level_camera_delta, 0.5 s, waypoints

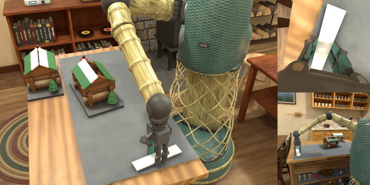R 65 815 750, 0 100 0, -46 0 89, 43. Base. Camera 851, 0 57 82, 100 1 0

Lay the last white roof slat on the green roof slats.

R488474522502492502490 B500500500
